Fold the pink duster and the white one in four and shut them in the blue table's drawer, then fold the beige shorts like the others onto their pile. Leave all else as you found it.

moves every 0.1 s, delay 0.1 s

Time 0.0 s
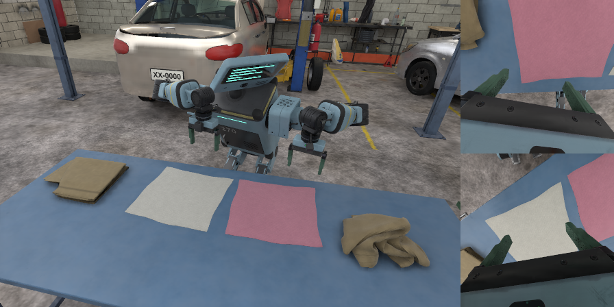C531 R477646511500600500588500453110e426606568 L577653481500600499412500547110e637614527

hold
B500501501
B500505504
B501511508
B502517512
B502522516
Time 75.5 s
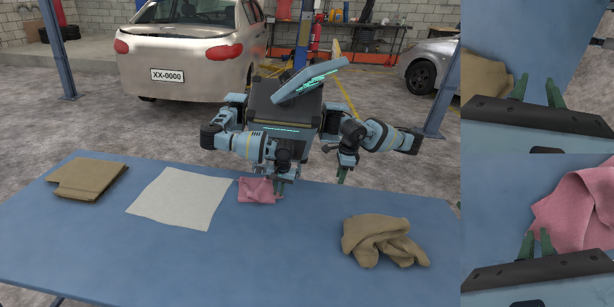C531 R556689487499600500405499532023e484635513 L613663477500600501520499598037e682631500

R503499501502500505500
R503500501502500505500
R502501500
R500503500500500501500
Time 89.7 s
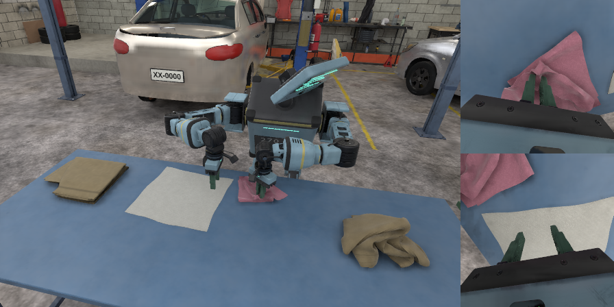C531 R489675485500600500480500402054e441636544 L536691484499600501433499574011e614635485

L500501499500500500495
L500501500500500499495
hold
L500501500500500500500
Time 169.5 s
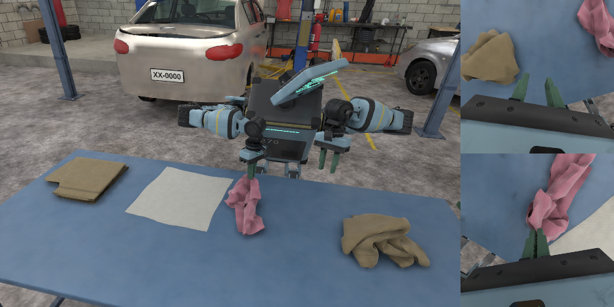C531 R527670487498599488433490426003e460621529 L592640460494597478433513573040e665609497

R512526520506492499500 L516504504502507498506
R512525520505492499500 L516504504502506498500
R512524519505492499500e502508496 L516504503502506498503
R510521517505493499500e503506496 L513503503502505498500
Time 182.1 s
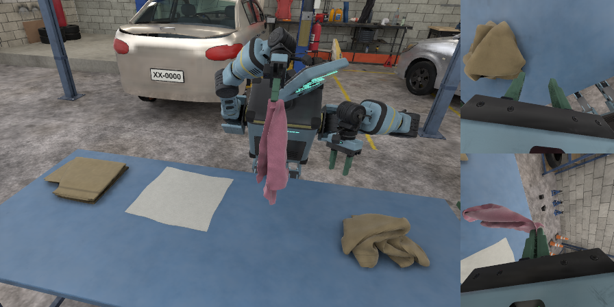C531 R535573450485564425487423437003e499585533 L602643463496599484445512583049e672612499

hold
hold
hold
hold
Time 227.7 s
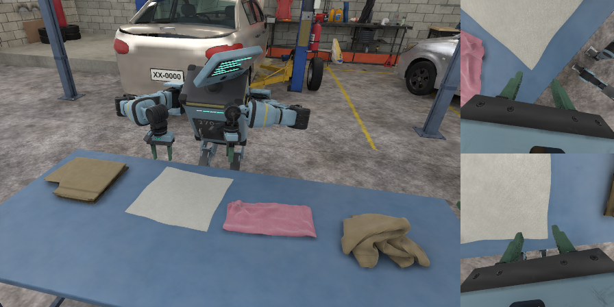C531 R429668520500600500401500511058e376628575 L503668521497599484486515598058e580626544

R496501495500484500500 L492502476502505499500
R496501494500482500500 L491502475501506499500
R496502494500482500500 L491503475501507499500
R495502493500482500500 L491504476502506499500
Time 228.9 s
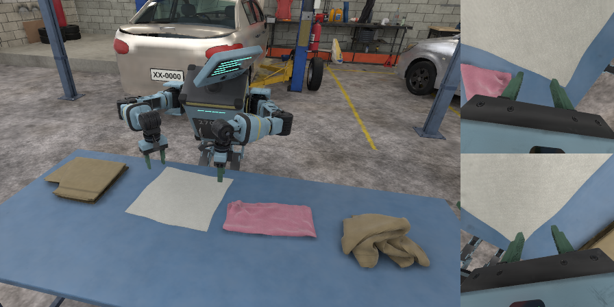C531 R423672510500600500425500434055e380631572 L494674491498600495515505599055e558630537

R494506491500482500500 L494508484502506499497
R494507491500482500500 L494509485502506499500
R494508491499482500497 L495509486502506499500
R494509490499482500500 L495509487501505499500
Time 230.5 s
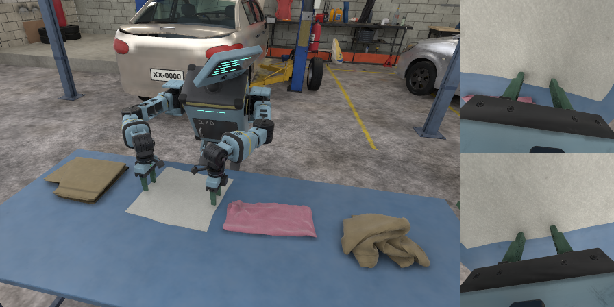C531 R417691499500600500471500404052e385640569 L490691477500600500528500596052e540639535

R500505500 L500504500
hold
L500503500
R500503500500499500500
hold
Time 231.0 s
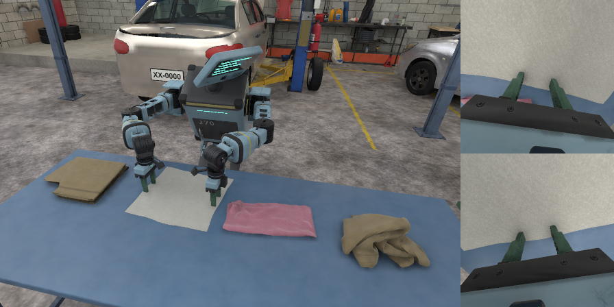C531 R417692499500600500471500404052e384641569 L490692477500600500528500596052e541639535

hold
R500503500501500500494 L500503500501500500494
hold
hold
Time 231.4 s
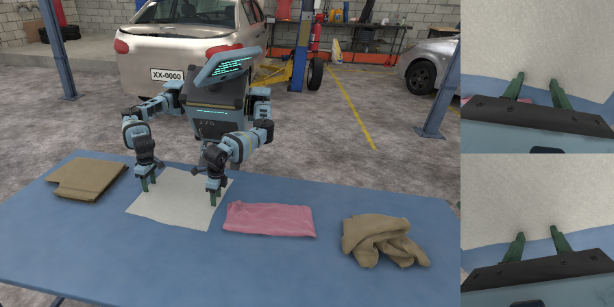C531 R417692499500600500472500404047e384641569 L490692477500600500528500596046e541639535

hold
R500503500500500500496 L500503500500500500496
hold
hold
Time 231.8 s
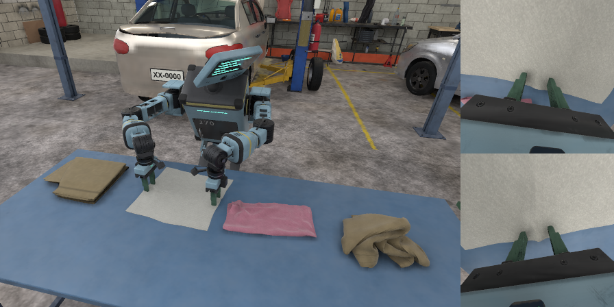C531 R417692499500600499472499404043e384641569 L490692477500600499528501596043e541639535

R500503500501500500496 L500503500501500500496
hold
hold
R500503500500500500495 L500503500501501500495
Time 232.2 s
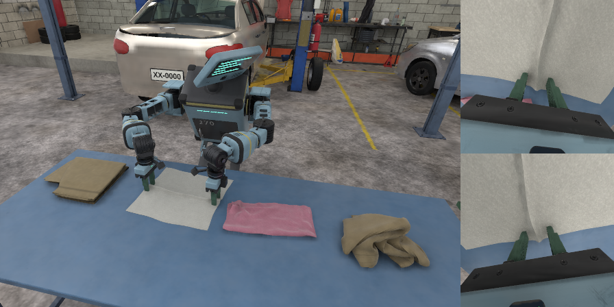C531 R417692499500600500472500404039e385641569 L490692477500600499528501596039e541639535

hold
hold
hold
R500503500501501499496 L500503500500500500496
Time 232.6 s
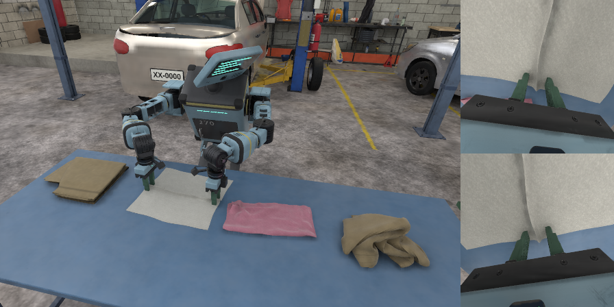C531 R417692499500600500472500404034e384641569 L490692477500600500528500596034e541639535

hold
R500503500500500500500
R500503500500500500495 L501503500501500499495
hold
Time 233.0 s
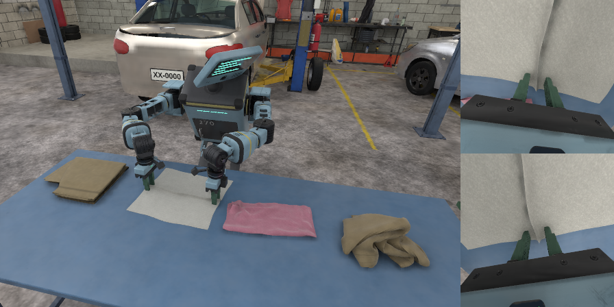C531 R417692499500600500472500404025e384641569 L490692477500600499528501596025e541639535

hold
hold
R499503500500500500496 L500503500500500500496
hold
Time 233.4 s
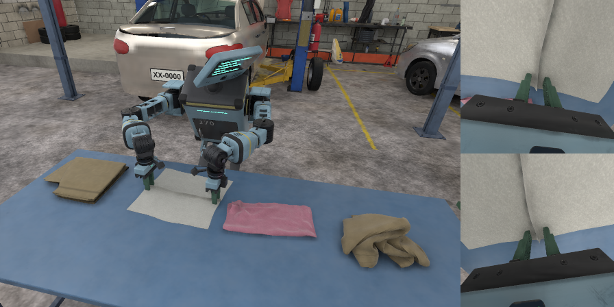C531 R417692499500600499472500404021e384641569 L490692477500600499529501596021e541639535

hold
R500503500501500500495 L500503499501500500495
hold
hold
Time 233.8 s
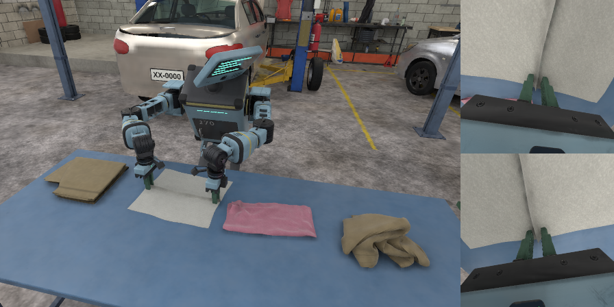C531 R417692499500600500472500404017e384641569 L490692477500600500529500596016e540639535

hold
R500503500500500500495 L500503500500500500496
hold
hold
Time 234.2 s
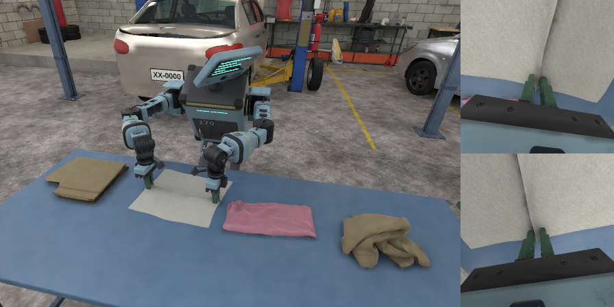C531 R417692499500600499472500404012e384641569 L490692477500600499529501596013e541639535

hold
R500503500501500500494 L500503500501500500494
R500503500501500500494 L500503500501500500494
R499503500500500500495 L500503500501500500495
hold
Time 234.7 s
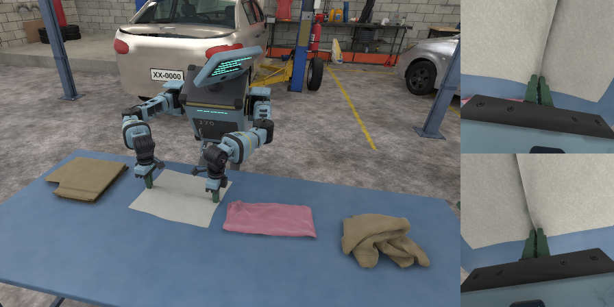C531 R417692499500600500472500404003e384641569 L490692477500600500528500596004e540639535

hold
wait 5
R499500500 L500500500
R499497499 L500497500500499500500
R499491498501499500500 L500492499
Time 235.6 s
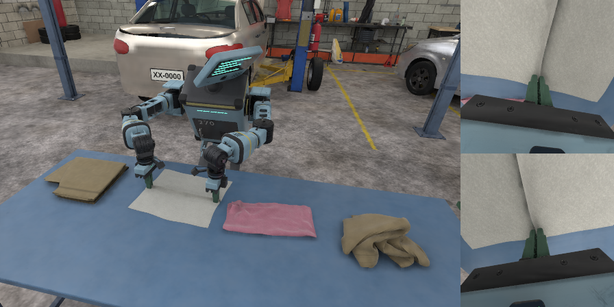C531 R417692499500600500472500404002e384641569 L490692477500600500528500596003e540639535

R500485498 L500485500500499500500
R500479498500499500500 L500479500500499500500
R500475497499498500500 L500476500500498500500
R500473497500498500500 L499474499500498500500
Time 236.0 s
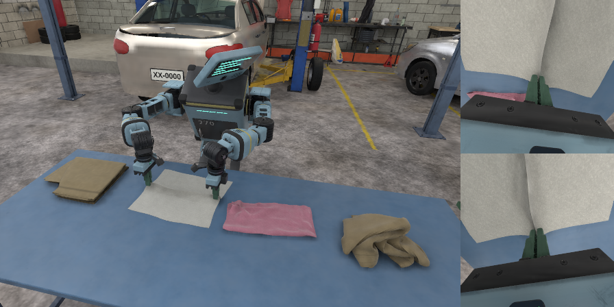C531 R416684498500600500473500404002e386637568 L490684477500600500526500596003e540635535

R499473496500498500500 L500473499500498499500
R499473495499498501500 L500472499499498500500
R499473495498498501500 L500473499498499500500
R499473495496499501500e504492498 L500473499496499501500e503483502
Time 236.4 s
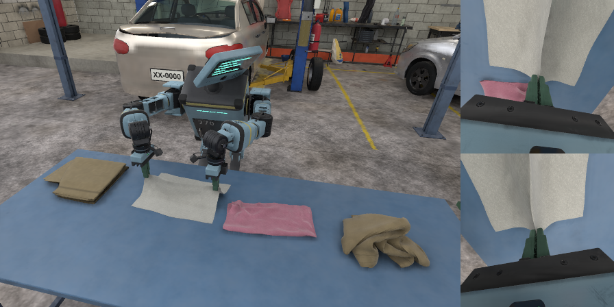C531 R416673496500600499477499403002e389631567 L490673476500600499523501597003e538629536

R498473494495499501500e502483502 L499474498495499501500e504490501
R498473494495499502500 L499473498495499502500e505486502
R498471493494499502500 L499473498495499502500e504482503
R498475493495499501500 L500473498495498501500e503483504
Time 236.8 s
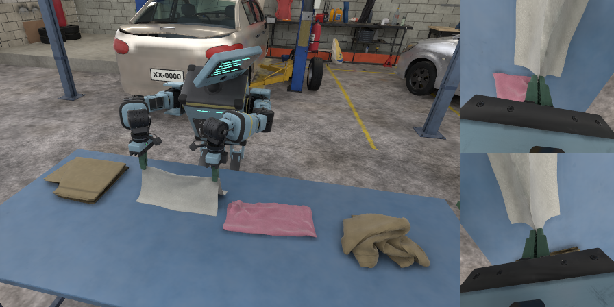C531 R416662494498600493478493403002e390625568 L489662476498600493523507597003e539625537

R498475493495499501500 L500475498495499501500
R499478494495499501500 L500477498495499501500
R499483495496499501500 L500483498496499501500
R499488497498499501500 L499488499
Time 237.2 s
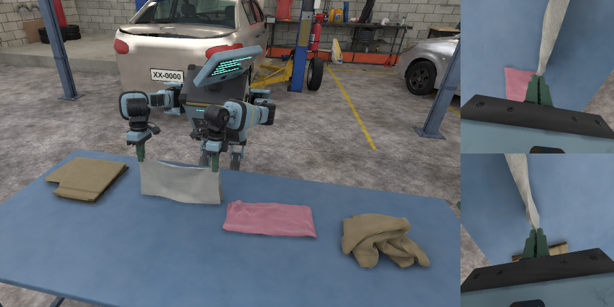C531 R415651491497599485479485403002e392620569 L490652475497599485521515597003e540618538

R499493498499500501500 L499493499499500501500
R499497499
hold
hold
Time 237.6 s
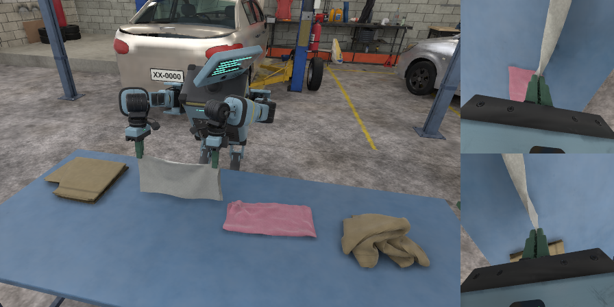C531 R415648490496599483480483404002e393618569 L489648475496598483520517596003e540617539

hold
hold
hold
hold
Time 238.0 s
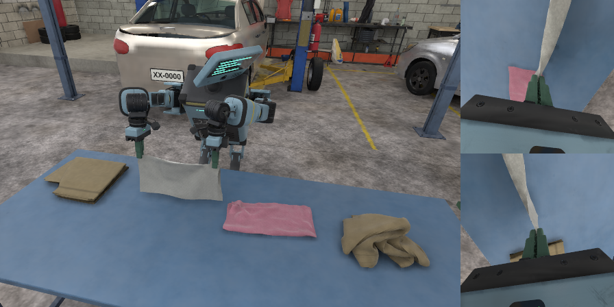C531 R415648490496599483480483404002e393618569 L489648475496598483520517596003e540617539

hold
hold
hold
hold
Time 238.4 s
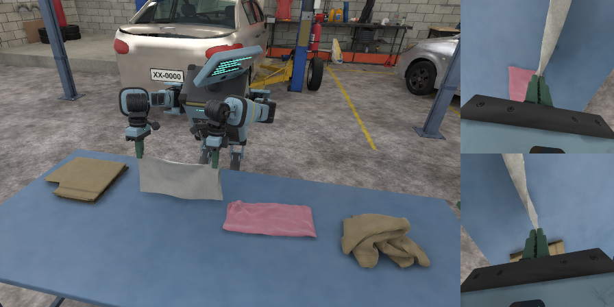C531 R415648490496599483480483404002e393618569 L489648475496599483520517596003e540617539

hold
hold
hold
R500501501 L500501502
R499504503499500500500 L500504503499500500500
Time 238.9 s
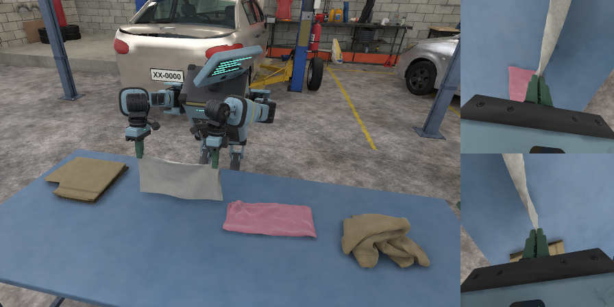C531 R415648490496599483480483404002e393618569 L489648475496599483520517596003e540617539

R498508505 L499508505
R498511508498500500500 L498511508498500500500
R499514511498500501500 L498514511497500501500
R500516513497499501500 L500516513497500501500
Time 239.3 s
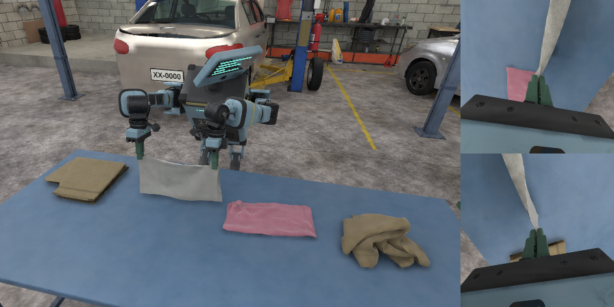C531 R414651492496598481480481404002e387620571 L489651477497598481520519596003e544619538

R501517515496499501500 L502517515497500501500
R502517516496500501500 L502517516496500501500e523506499
R503518517496500501500 L503517516496500501500e522505500
R503517517496500501500 L503516517496500502500e520505500
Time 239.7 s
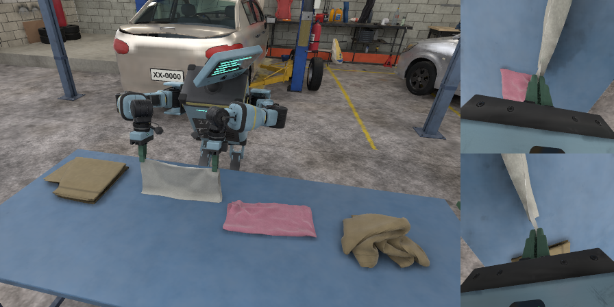C531 R414658498495597476481475405002e377624575 L489658483495597476520525595003e554622538

R503517517496500501500 L504517517496500502500
R504516517496500501500 L504516517496500501500
R504516518496500501500 L504516518496500501500
R504515517495500501500 L504516518495500501500
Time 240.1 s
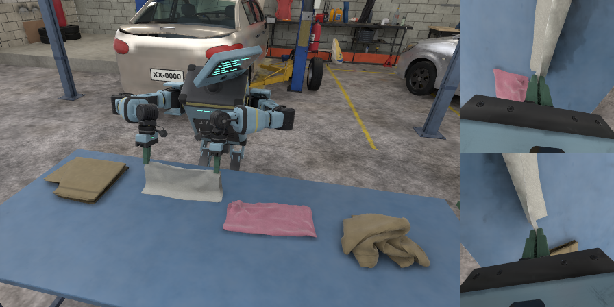C531 R415666507493595469481468407002e368629582 L490666491494595469519532593003e565626539

R504516517495500501500 L504516517495500501500
R505516517496500501500 L504516517495500501500
R505516517495500501500 L505516517495500501500
R505516517495500501500 L505515517495500502500
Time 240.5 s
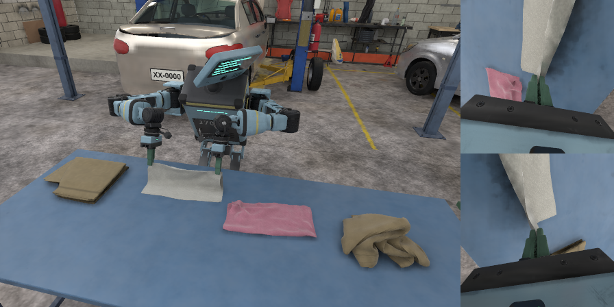C531 R417672514492592463482462409002e363632585 L491672498492592462519539590003e569628539

R504516517495500501500 L504514517495500502500e511503503
R504515517494500502500 L504515517495500501500
R505515518494500502500 L505515517495500501500
R505515517495500501500 L505515517495500501500
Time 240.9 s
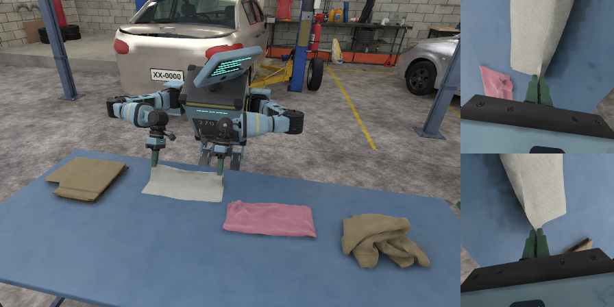C531 R418680522490588453482452414002e358637590 L493680507491588454518547586003e575631541

R504514517495500501500 L505515517494500501500
R504514516495500502500 L504514516494500502500
R504512514495500502500 L504512514495500501500
R503510511496500501500 L503509511497500501500
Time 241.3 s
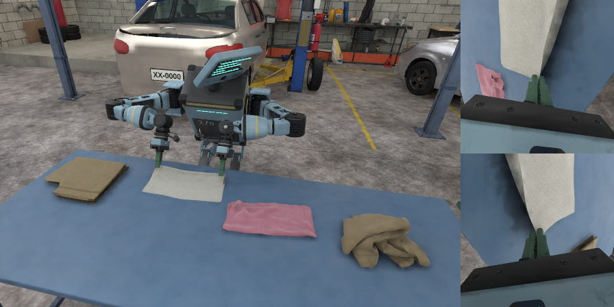C531 R420686529489584447483446418002e356640592 L494686514489584447517555582003e577635541

R502506508 L502506508498500501500
R501504505499500500500 L502504505
L501502502499500500500
hold
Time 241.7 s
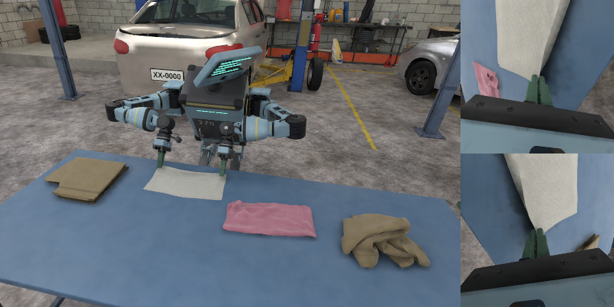C531 R421688532489582444483443419002e355642593 L495688517488582444516557581003e578636542

hold
hold
R500499501500500500510 L500499501500500500510
R500498501500500501523e501495499 L500498501500500500523
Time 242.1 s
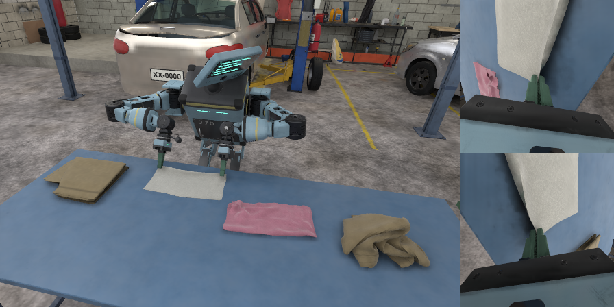C531 R421688532489582444483443419008e355642593 L495688517488582444517557580012e578636541

R501497502 L500498502
R501497502500500500504 L501498502
R501496504 L502496504501500499500
R502493508501500499505 L502493507502500499507
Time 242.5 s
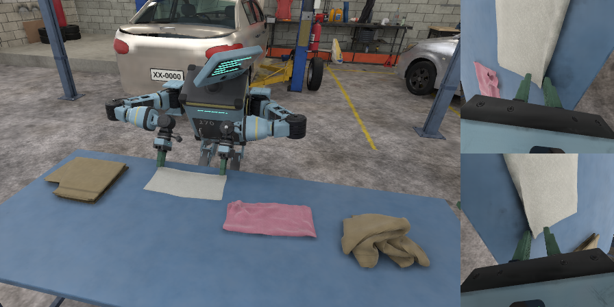C531 R421687534488582444483443420027e355640593 L495687518489582444517557581026e578635542

R504487514504500499500 L503487514503500499500
R505482518506500499508 L505482518505500499507
R504478515508500498500e500494500 L504477515508500498500e502482503
R502476510510500497507e502482500 L503476509510500497507
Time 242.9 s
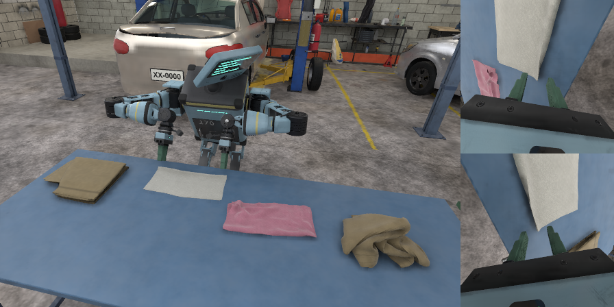C531 R422680540490586451483450415040e355637594 L497680525490586451518550585040e579630543

R501475505512500497500 L501475505512500497500
R501474502512500497507 L501475504513500497507
R501475501513500496500 L500475502513500496500
R501476501512500496505 L499476501512500496505
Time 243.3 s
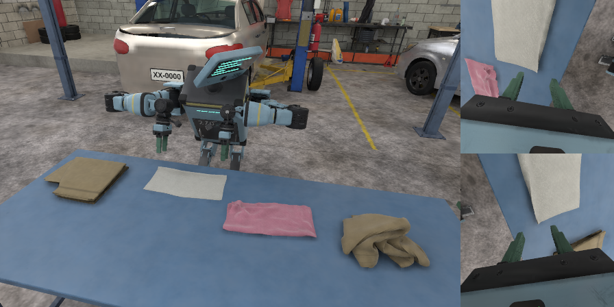C531 R422670542493593465481464408054e356630593 L497670526493594465519535592054e578625543

R501478501511500497500 L500478501511500497500
R501482501510500498500 L500482501510500498500
R500488500507500498500 L500488500507500499500
R499493499504500499500 L500493499504500499500
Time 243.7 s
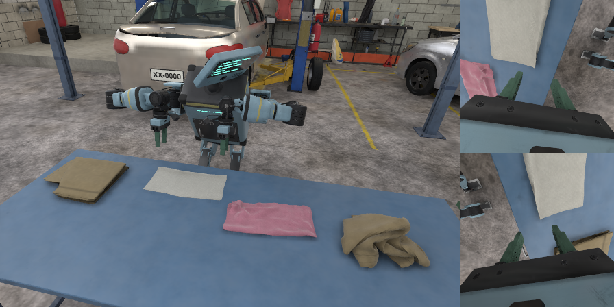C531 R423661542497598482480481404059e360625590 L497661527496598482520519596059e575621543

hold
L500499500
hold
hold
R500500500
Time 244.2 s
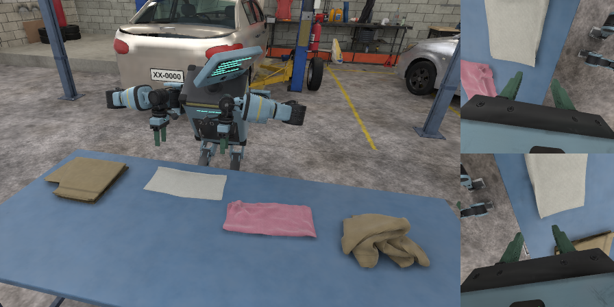C531 R422660542496598483480483403059e360625590 L497660527496598483520517596059e575621543

B497498500
B493494500
B487488500
B482483499
B477479499
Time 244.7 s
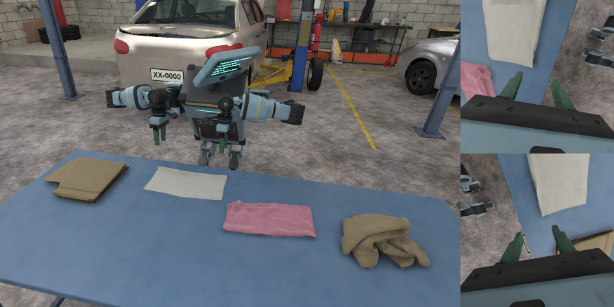C531 R420661546496598483480483403059e357625596 L495661531496599483520517596059e571621548

B473476499
B468472500
B465469499
B463467499
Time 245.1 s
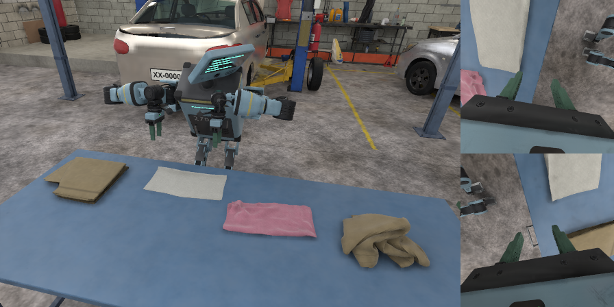C531 R411660561496598483480483404059e348625612 L486661545496598483520517596059e562621564

B461465499
B459464499
B458463499
B459463499
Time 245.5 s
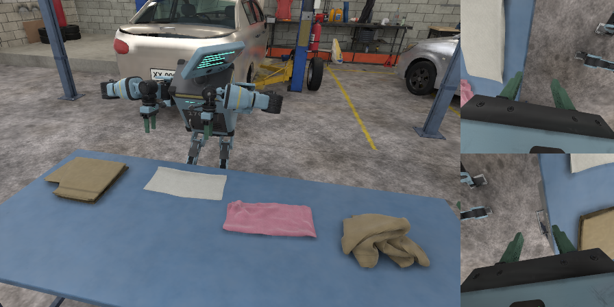C531 R401661578496598483480483404059e339625627 L475661563496598483521517596059e553621578

B460463499
B461465499
B462466499
B465469499
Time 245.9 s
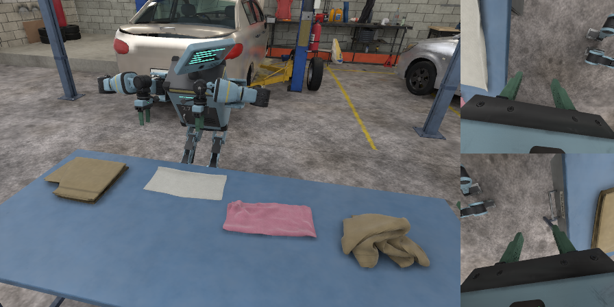C531 R387660602496598483479483404059e324625653 L461661586496598483521517596059e538621604

B469472499
B473475499
B477480500
B481484500
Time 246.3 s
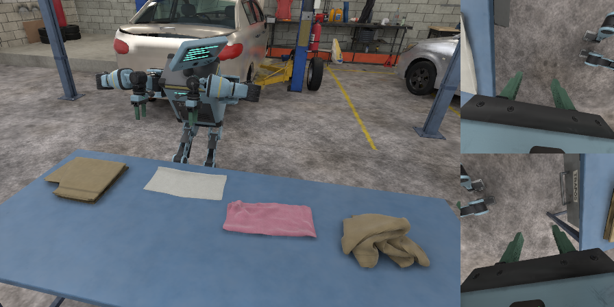C531 R378660618496598483479482404059e315625667 L452660601496598483521517596059e529621618

B487488500
B492492500
hold
hold
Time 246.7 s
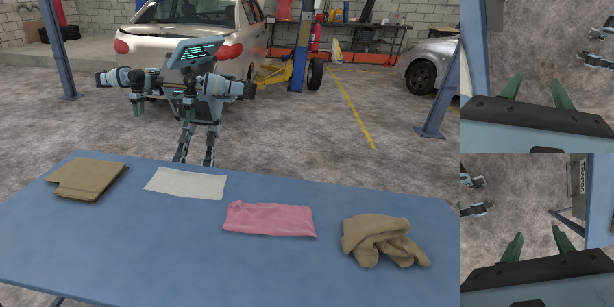C531 R374660623496598483479482404059e313625672 L449660607496598483521518596059e527621622

hold
hold
hold
R501502498499500500500
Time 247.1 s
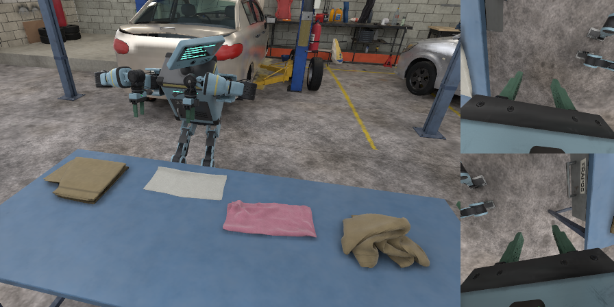C531 R375660623496598483479483404059e313625672 L449661607496598483521517596059e527621622

R502504495498500501500
R504507490496500501500
R506510486494500502495
R507515481492500502500
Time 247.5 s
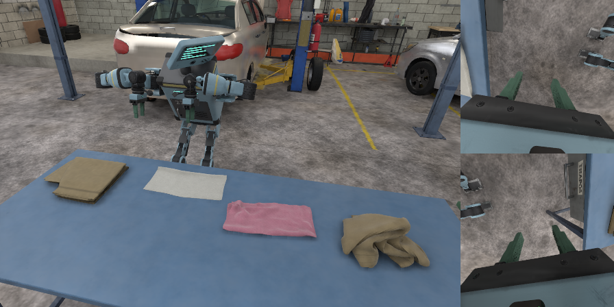C531 R376662620495598478479478405059e314626670 L449660607496598483521517596059e527621622

R509518478491500502493
R508520476490499503500
R508521476489499503496
R507521476488500503500
